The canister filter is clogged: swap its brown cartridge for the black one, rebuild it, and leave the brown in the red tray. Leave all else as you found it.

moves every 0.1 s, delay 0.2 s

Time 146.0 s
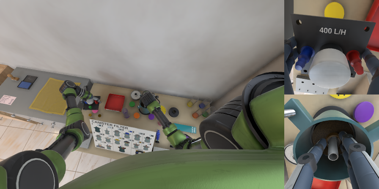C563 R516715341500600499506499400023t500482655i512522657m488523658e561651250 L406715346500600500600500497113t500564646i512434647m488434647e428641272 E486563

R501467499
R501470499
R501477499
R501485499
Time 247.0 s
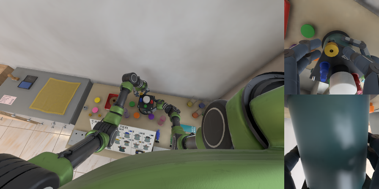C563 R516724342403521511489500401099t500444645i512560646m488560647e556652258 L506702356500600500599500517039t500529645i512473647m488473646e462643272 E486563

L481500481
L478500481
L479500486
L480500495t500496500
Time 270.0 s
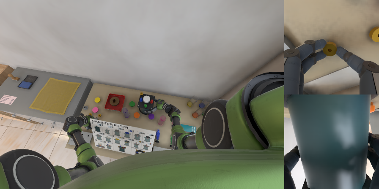C563 R516724343403520511489500401099t500444645i512561646m488560646e557652260 L408736306500600500573500569016t500516644i512482646m488484646e450652233 E486563

L502429501t500483493i500517494m500515494
L501426501i500517493
L502425501
L503425501
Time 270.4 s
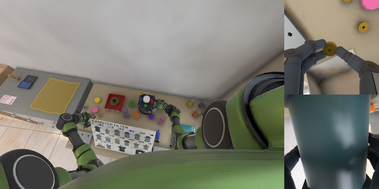C563 R516724343403520511489500401099t500444645i512561646m488560646e557652260 L408715306500600501573500569016t500515644i512482646m488484646e453652230 E486563

L508426503
L516427504499501500500
L527432506
L539437508499502500500
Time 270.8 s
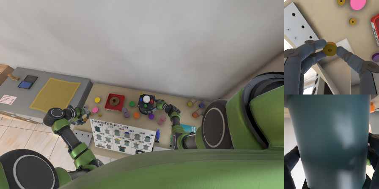C563 R516724343403520511489500401099t500444645i512561646m488560646e557652260 L409694306500600501573500569015t500516644i512482646m488484646e452652230 E486563

L551447510500502500500
L561457512500503500500
L568470513500503499500
L572482514500503499500
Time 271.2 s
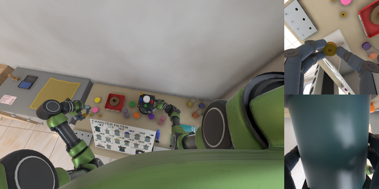C563 R516724343403520511489500401099t500444645i512561646m488560646e557652260 L421672308499600500574501567015t500516644i512482646m488484646e451652231 E486563

L574492514500503499500
L575498514500503499500
L576500514500503499500
L576501515500503499500
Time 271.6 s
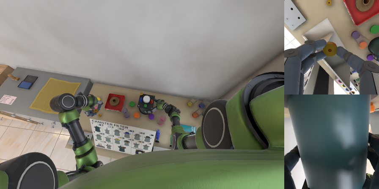C563 R516724343403520511489500401099t500444645i512561646m488560646e557652260 L443665311499600500576501565015t500516644i512482646m488484646e450652228 E486563

L576501515500503499500
L576502515500503499500
L576503515500503499500
L576503515500503499500
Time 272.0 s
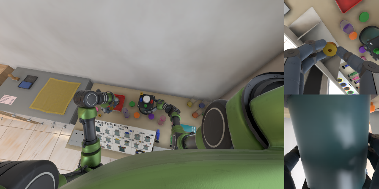C563 R516724343403520511489500401099t500444645i512561646m488560646e557652260 L467665315499600500578501562015t500516644i512482646m488484646e449652231 E486563

L575509515500503500500
L573518515500503500500
L569530514501503500500
L565541513501503499500
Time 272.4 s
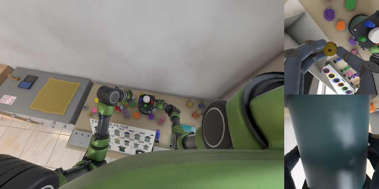C563 R516724343403520511489500401099t500444645i512561646m488560646e557652260 L490666319499600500580501560015t500516644i512482646m488484646e451652239 E486563

L561548512500503499500
L558552512
L554551511500502499500
L549548510501502500500
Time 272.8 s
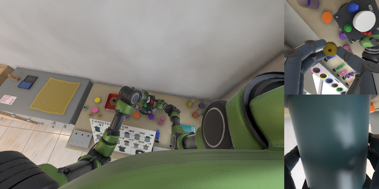C563 R516724343403520511489500401099t500444645i512561646m488560646e557652260 L508676321499600500582501557015t500516644i512482646m488484646e454651243 E486563

L538541508501502500500
L525531506
L513521504
Lt500484494i500518493m500516494
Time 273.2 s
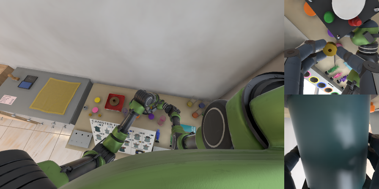C563 R516724343403520511489500401099t500444645i512561646m488560646e556652260 L525692324499600500583501555015t500516644i512482646m488484646e460650248 E486563

hold
hold
hold
hold
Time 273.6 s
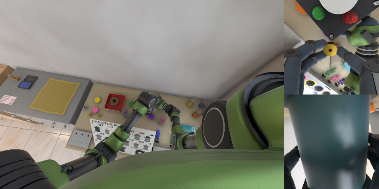C563 R516724343403520511489500401099t500444645i512561646m488560646e557652260 L527696324499600500583500555015t500516645i512483646m488485646e460650248 E486563

hold
hold
L500501502
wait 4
L499502503
L498502505500500501500
L497503507500500502500
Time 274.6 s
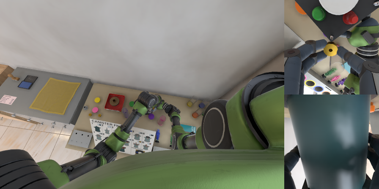C563 R516724343403520511489500401099t500444645i512561646m488560646e557652260 L527696325499600500583500555015t500517645i512483646m488485646e460650248 E486563

L498504507
L498506506500500502500
L498507504
L499507503
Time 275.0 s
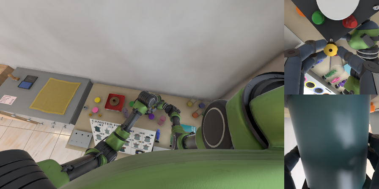C563 R516724343403520511489500401099t500444645i512561646m488560646e557652260 L526697326498600500583502555015t500517645i512483646m488485646e461650249 E486563

L500506502
L500507502
L500507501
L500507501t500482493m500514495
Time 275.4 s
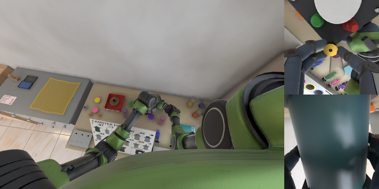C563 R516724343403520511489500401099t500444645i512561646m488560646e557652260 L526699327497600501583502555015t500517645i512483646m488485646e461650249 E486563

L500506501
L501505501
R501510499 L501504501
L501503501
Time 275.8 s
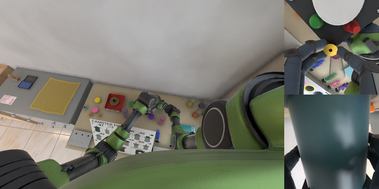C563 R516724343403520511489500401099t500444645i512561646m488560646e557652260 L526701327497600501583502555015t500517645i512483646m488486646e461650249 E486563

hold
hold
L497502499500500498500t500489496i500510496m500508497
L494501498499500497500t500498500i500502500m500501500
L491501496499500497500t500501500i500499500m500499500
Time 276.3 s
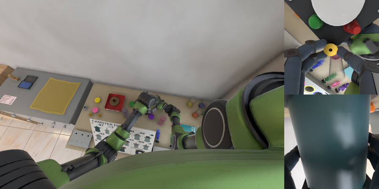C563 R516725343403520511489500401099t500444645i512561646m488560646e557652260 L526701327497600501583502555015t500517645i512483646m488486646e461650249 E486563

L490502493t500501499i500497500m500497500
L492502484t500501499i500495500m500495500
L493503475t500501498i500493500m500492500
L489503472t500502499i500492501m500490501
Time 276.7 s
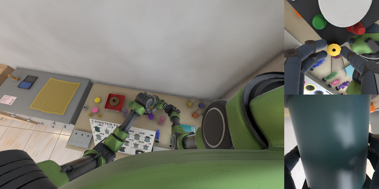C563 R516724343403520511489500401099t500444645i512561646m488560646e556652260 L524701326500600500583499555025t500525646i512482646m488484646e458650247 E486563

L483503477
L477502492t500498499
L476501507t500498499
L482501521t500498499
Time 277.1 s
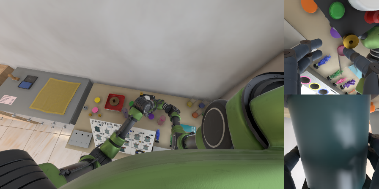C563 R516724343403520511489500401099t500444645i512561646m488560646e556652260 L520701318500600500584500555038t500529646i512474647m488475647e454652241 E486563

L490501532m500499500
L503501533t500503501
L514501527t500507502
L523501512t500510503
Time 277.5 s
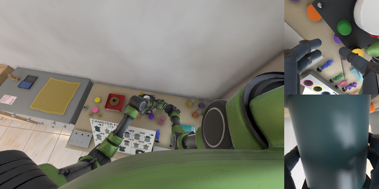C563 R516724343403520511489500401099t500444645i512561646m488560646e557652261 L515701324500600500584500555031t500521643i512474647m488474647e454652241 E486563

L526501496t500512503
L522501480t500511503
L513502469t500506501
L499502469
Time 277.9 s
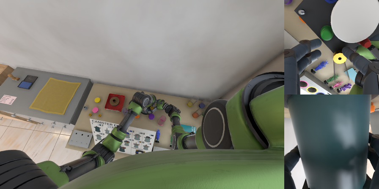C563 R516725342403520511489500401099t500445645i512561646m488561646e557652259 L522701326500600500583500556043t500533646i512474647m488473647e458651246 E486563

L487501476t500496500
L479501492t500495500
L477501507t500494499
L482501522t500494499
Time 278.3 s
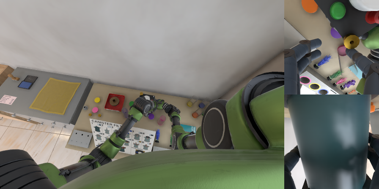C563 R516724343403520511489500401099t500444645i512561646m488560646e557652261 L519702318500600500583500555043t500534647i512474647m488473647e453652240 E486563

L489501533
L502501534
L515501528t500506501
L523501512t500509502
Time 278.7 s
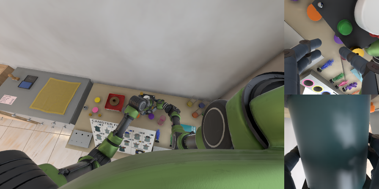C563 R516725343403520511489500401099t500444645i512561646m488560646e557652261 L515702323500600500584500555031t500522644i512474647m488473647e454652241 E486563

L527501496t500510502
L522501480t500510502
L514502469t500505500
L499502469
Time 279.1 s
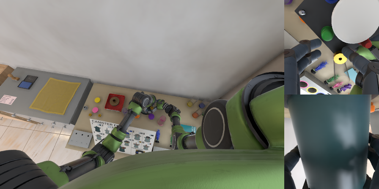C563 R516725342403520511489499401099t500445645i512561646m488561646e557652260 L521701327500600500583500556041t500531646i512474647m488473647e458651246 E486563

L487501476t500495499
L479501492t500494499
L477501507t500494499
L482501522t500495500
